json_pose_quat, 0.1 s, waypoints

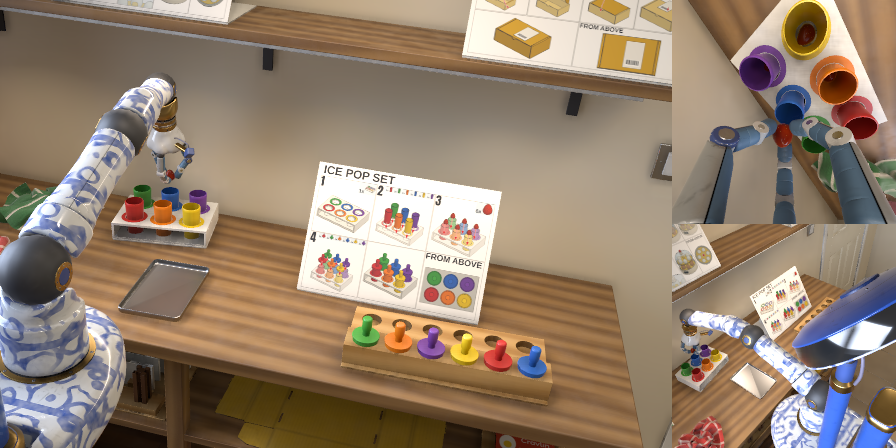R 750 90 143, 22 3 -98, -53 84 -9, 19, tips 0 -18 147, 14 8 146, -16 10 146. Base. Camera -800 -649 957, 86 17 -48, 23 -97 8
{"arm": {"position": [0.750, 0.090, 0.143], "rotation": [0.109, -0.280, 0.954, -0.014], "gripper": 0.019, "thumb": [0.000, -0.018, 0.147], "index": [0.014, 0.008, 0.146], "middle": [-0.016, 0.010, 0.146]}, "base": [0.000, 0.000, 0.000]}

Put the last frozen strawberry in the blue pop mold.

{"arm": {"position": [0.751, 0.090, 0.142], "rotation": [0.105, -0.282, 0.954, -0.012], "gripper": 0.005, "thumb": [0.000, -0.013, 0.145], "index": [0.009, 0.006, 0.144], "middle": [-0.010, 0.006, 0.143]}}
